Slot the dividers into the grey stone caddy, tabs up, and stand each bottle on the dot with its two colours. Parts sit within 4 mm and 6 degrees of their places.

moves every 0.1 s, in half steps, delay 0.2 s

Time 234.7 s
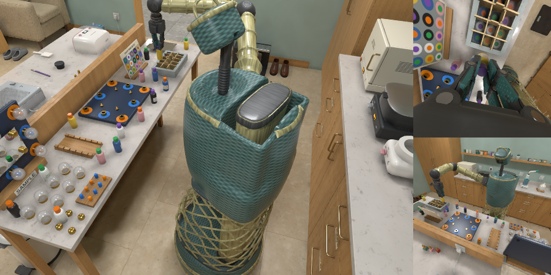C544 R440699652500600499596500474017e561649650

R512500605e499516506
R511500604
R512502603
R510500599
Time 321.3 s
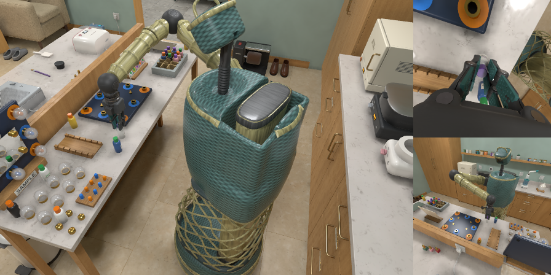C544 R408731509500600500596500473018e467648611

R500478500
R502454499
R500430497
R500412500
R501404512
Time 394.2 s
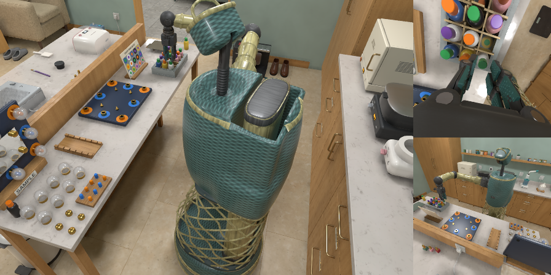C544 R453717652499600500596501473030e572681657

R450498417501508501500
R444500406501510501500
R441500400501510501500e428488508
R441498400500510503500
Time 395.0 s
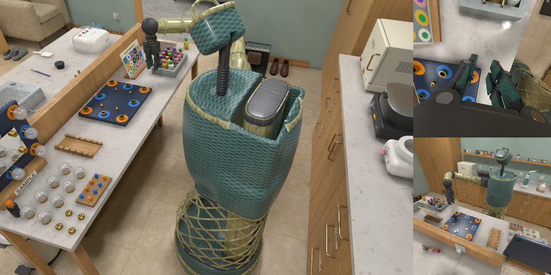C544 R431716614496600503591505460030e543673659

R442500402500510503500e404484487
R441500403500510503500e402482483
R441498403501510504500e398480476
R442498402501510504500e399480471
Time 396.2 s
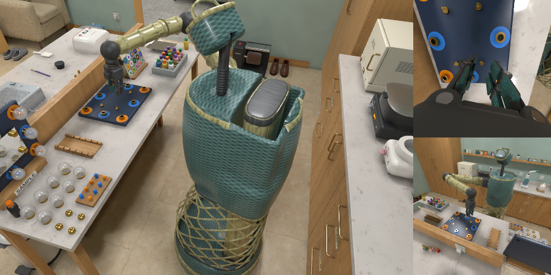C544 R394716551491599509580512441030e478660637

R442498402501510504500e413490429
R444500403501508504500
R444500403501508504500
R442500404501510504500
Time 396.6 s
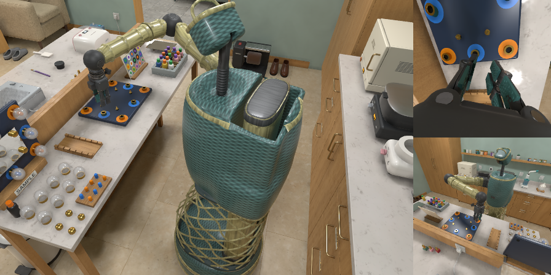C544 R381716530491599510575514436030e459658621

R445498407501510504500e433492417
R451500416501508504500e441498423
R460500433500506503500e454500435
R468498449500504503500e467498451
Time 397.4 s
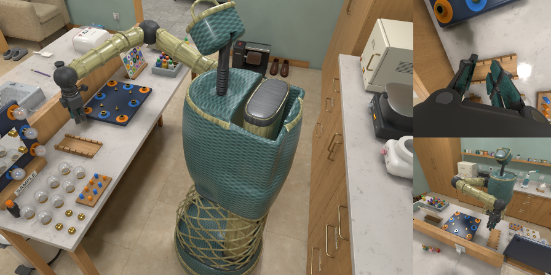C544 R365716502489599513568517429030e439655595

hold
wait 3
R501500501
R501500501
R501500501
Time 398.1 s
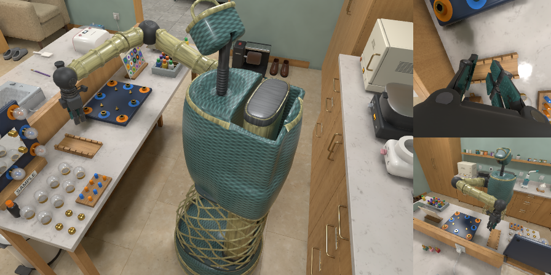C544 R365716503489599513568517429030e439655595

hold
hold
R500500500
B500500503
B500500513
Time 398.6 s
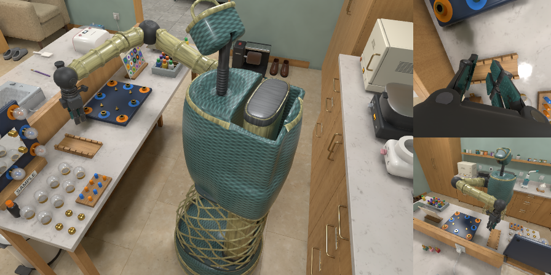C544 R365716503489599513568517429030e439655595

B500500528
R499500496 B500500543
R499500493 B500500555
B500500564
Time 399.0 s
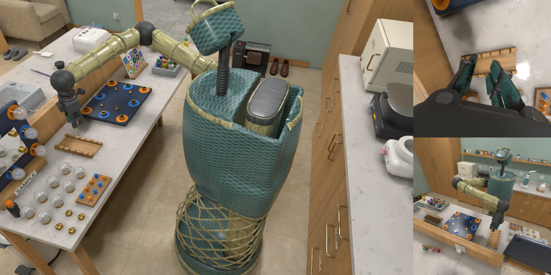C544 R363716490488599512573517434030e430655588

R500500497 B500500570
B500500574
B500500574
B500500570
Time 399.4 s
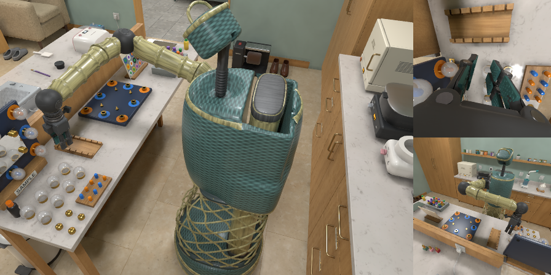C544 R363716454486599509585517450030e409655563

B500500564
B500500555
B500500542
B500500528
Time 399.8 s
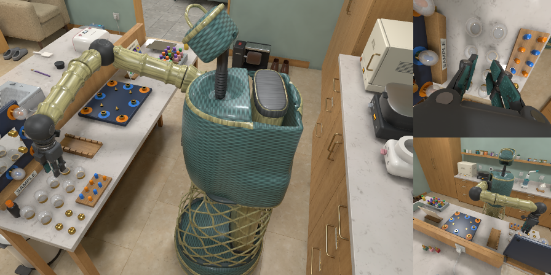C544 R370716421484599506593517468030e394655537

R499498504 B500500513
R500500506
R499500504
hold
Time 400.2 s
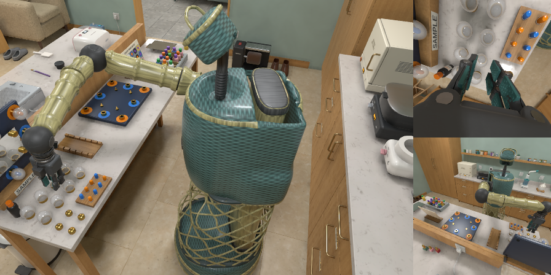C544 R373716413484599505595517472030e391655530

hold
hold
hold
E495498
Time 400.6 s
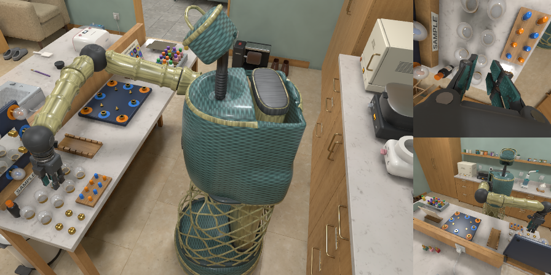C544 R373716413484599505595517472030e391655530

E477490
E454479
E441473
E450477
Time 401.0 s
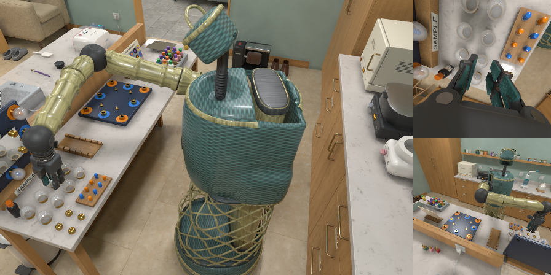C544 R373716413484599505595517472030e391655530

hold
hold
hold
hold
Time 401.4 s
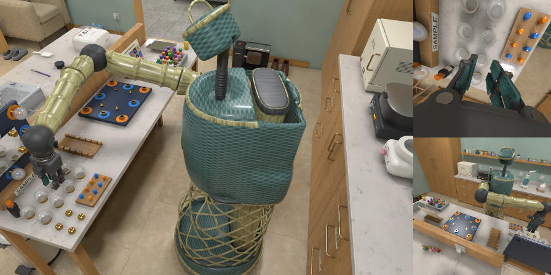C544 R373716413484599505595517472030e391655530

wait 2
R499500498
R490500494
R476500491
R454502480
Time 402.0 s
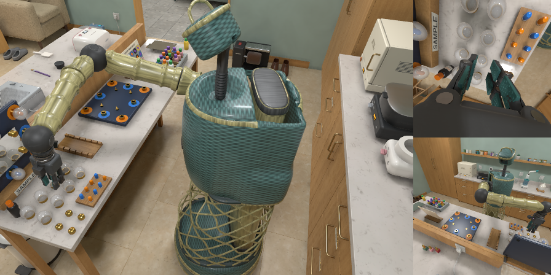C544 R372716413484599505595517472030e391655530

R433504472
R415506461500498500500
R406508457
R404508458499498503500
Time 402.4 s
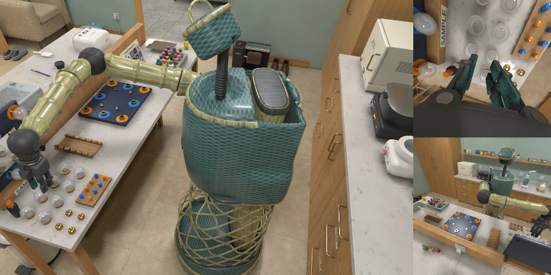C544 R358717407484599505595517473030e390657522

R411506462
R426506469e501522451
R445506476
R465504483
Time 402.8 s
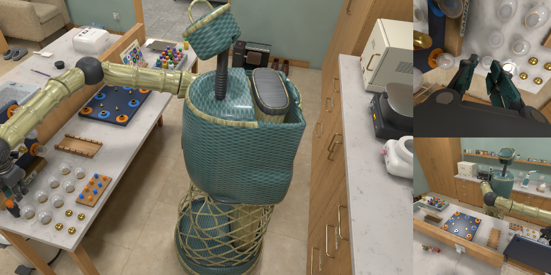C544 R340718399484599505595517473030e390661509

R481502490
R494502497
R498502501
hold
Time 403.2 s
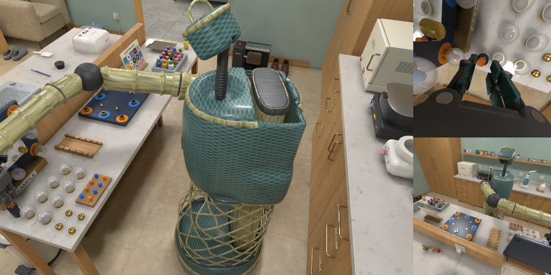C544 R335719397483598505595517474030e391663505

R500500500
R500500500
hold
R500502500
R497514499
R496528500
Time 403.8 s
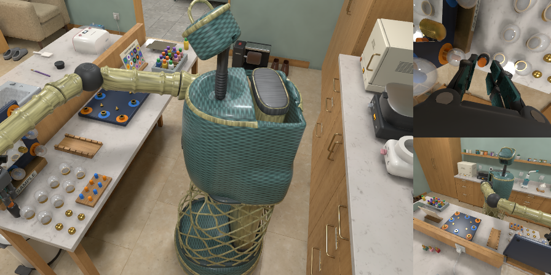C544 R334720397483598505595518474030e390663505

R494540501497498499500
R492540502
R495532503500500500500
R497520499
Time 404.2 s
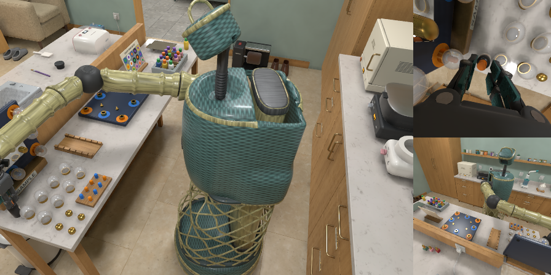C544 R333727397484599504595517474030e390667506

R499510498
hold
hold
hold
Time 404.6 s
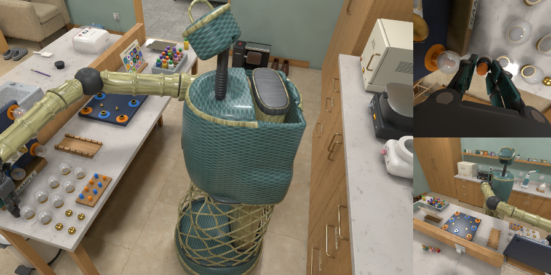C544 R333730397483599504595517474030e389669505

hold
hold
hold
R502498499
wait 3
R500500500500500500482
hold
hold
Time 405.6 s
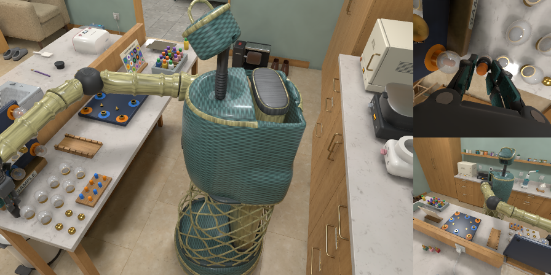C544 R333730397483599504595517474030e389669505

hold
R502492499
R503478498500500500493
R508460498
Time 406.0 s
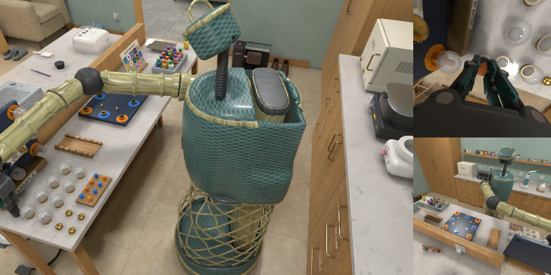C544 R333730397484599504595517474018e389668505

R510446497
R508442498
R504446500
R505440504
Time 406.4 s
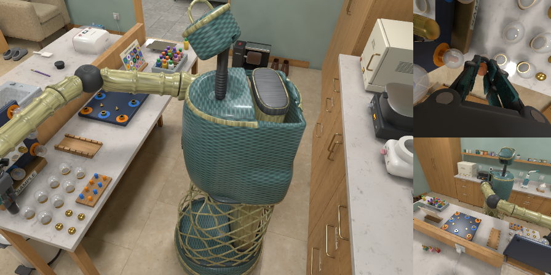C544 R334721397483599504595517474018e391663505

R513426511500498500500
R526422524500494500500
R543434542501488497500
R553456559502486496500e498482577
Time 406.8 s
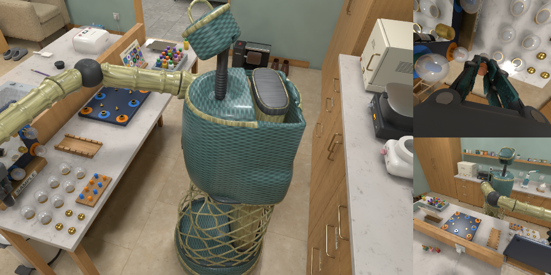C544 R336707398483599504595517475018e392655509

R561480569501484495500e497494590
R562498575501482495500
R558500580501482495500
R552500581501482495500
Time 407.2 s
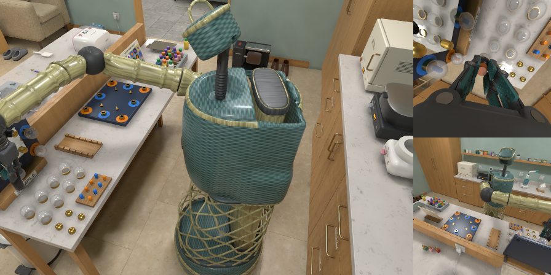C544 R348699411484599503598516486018e392652527

R545500582501482495500
R541502583501480495500
R537502585501482495500e512510588
R529502587501482495500e514514589
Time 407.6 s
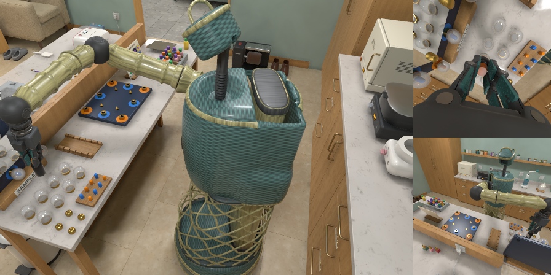C544 R358699428486599501599514499018e393652547

R524500590501482495500e518514587
R520500590501482495500e521516587
R515502590502482496500e524516585
R507502593502480496500e527516583
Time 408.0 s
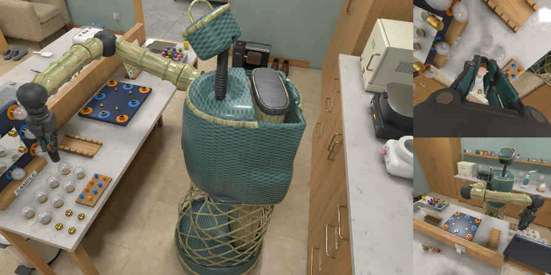C544 R365699447489599500599511513018e397655566

R502502596501480495500e530520584
R498500596501482495500e533518580
R492500597502482496500e535518577
R487500598502482496500
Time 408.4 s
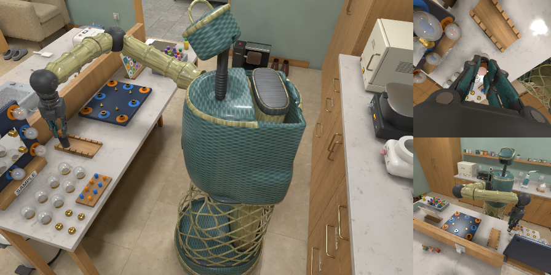C544 R366699467492600499596508527018e404658584

R483500598502482496500
R475500600502482496500
R471500602502482496500e539520563
R465500603502482496500e540522560
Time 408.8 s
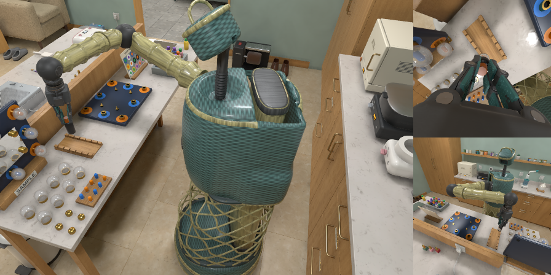C544 R363699488495600499591505540018e412662600

R461500604501482497500e537520552
R456500604501482497500e533520545
R453498599502484496500
R458500587502486496500
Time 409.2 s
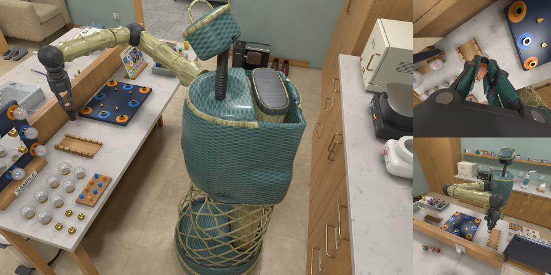C544 R355699511498600499585503552018e420667612

R463498568502488499500
R472498548503492501500
R486498527503496501500
R493498511500498500500
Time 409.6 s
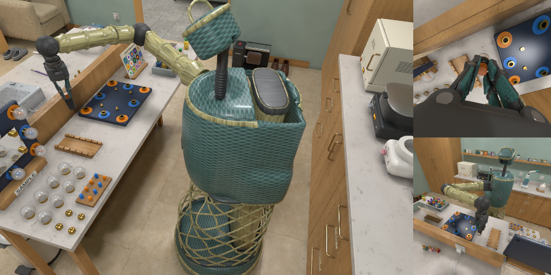C544 R346699528500600499580500560018e424668616

hold
hold
hold
hold
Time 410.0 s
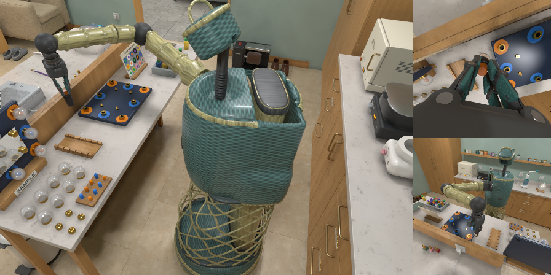C544 R344699531500600500579500562018e425668617

hold
R500498496
hold
hold
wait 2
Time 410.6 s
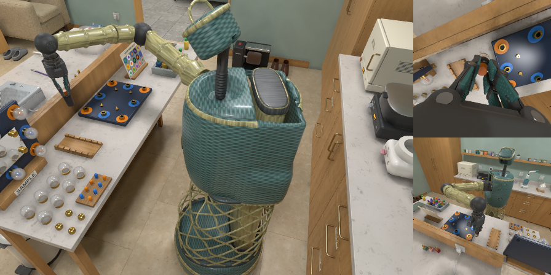C544 R344699530500600500579500562018e424668617

B500500495
B501500486
B502500475
R502500503 B503500465
B504500455
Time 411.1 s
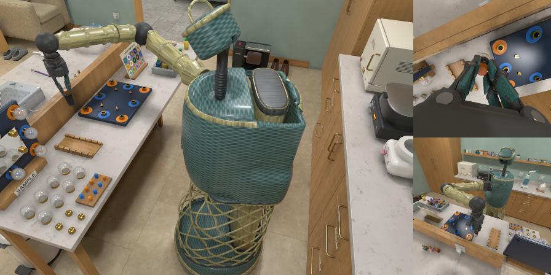C544 R346699535500600500580500559018e430668621

R503498501 B504500446
R503498500 B504500439
B505500433
R501498502 B506500427
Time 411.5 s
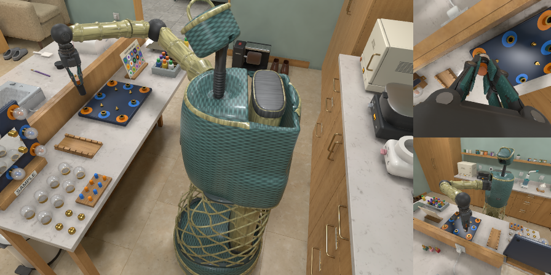C544 R355699562500600500588500547018e453668636

B506500422
B506500420
B506500418
B506499418
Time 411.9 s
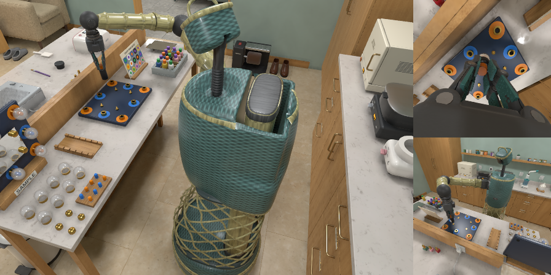C544 R377699601500600499596500527018e489668651

R501498498 B506499420
B506500424
B506500428
B505500433
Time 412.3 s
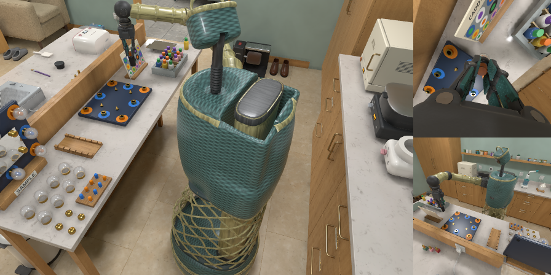C544 R410699635500600499600500503018e530668657

R499498497 B504500439
B504500448
R497498497 B504500457
R495500497 B503500466
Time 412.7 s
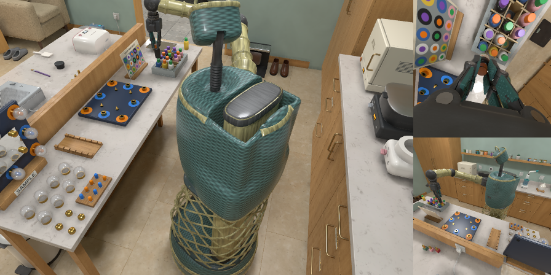C544 R442699657500600499599500484018e562668655

B502500476
R499498496 B501500487
R494498497
hold
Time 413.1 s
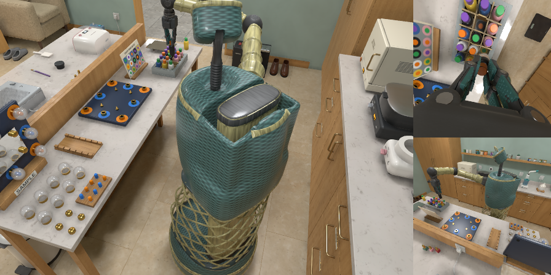C544 R458699664499600500597500475018e575668653

hold
hold
R495502526
R487508555
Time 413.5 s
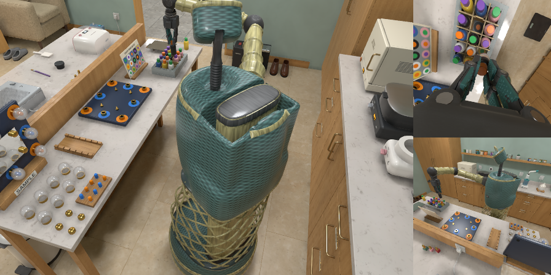C544 R457699665500600500597500475018e575668653

R482514580
R480518590502502500500
R484518577
R489516553
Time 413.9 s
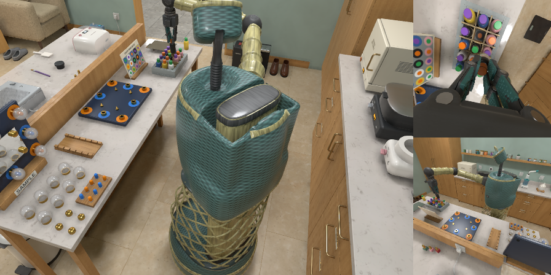C544 R455701677500600499597500475018e569668654

R497512526
R501510508
hold
hold
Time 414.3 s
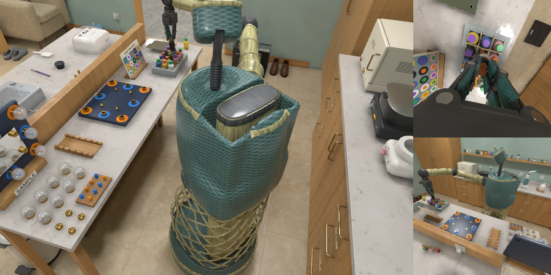C544 R453705687500600500597500474018e567669654

hold
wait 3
R502498498
hold
R500498500
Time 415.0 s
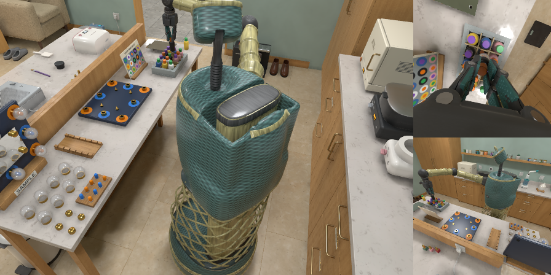C544 R453705687500600500597500474018e567669654

hold
R498500498
R499504496501500506500e512514502
R501506496503500510500
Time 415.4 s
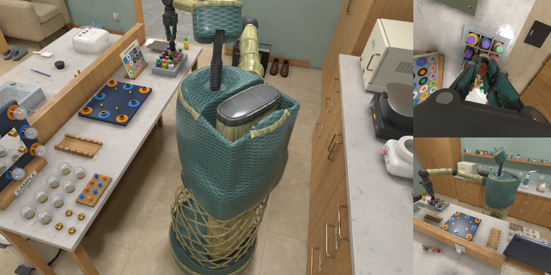C544 R453705687500600500597500474018e567669654

R500512498503500508500
R498516498
R498528498
R500538498
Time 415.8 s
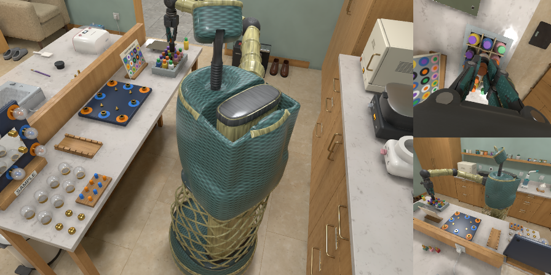C544 R453708687494600502596506474018e570672654

R500540500
R500538500
R498540498
R500542498
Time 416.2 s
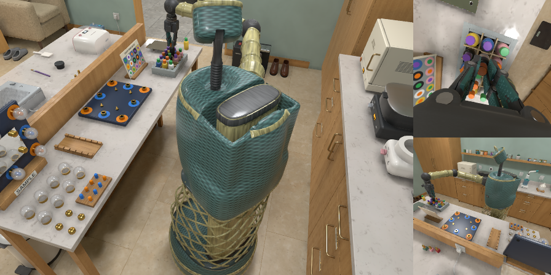C544 R453716687494600502596506474018e571675654

R500540498
R500534498
R498524498
R498514498
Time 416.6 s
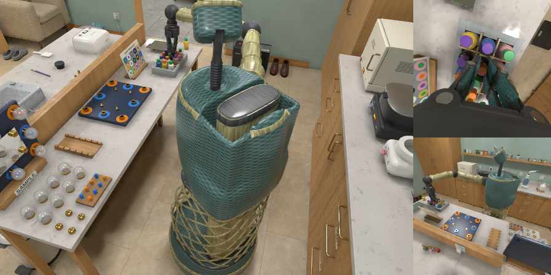C544 R453725687494600502596506474018e572678655

hold
hold
R498502500500500500512
Re500508500
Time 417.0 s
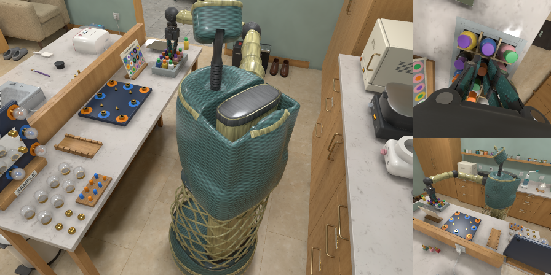C544 R453727687494600502596506474018e572678655

hold
R500500498
R500486498
R500468498
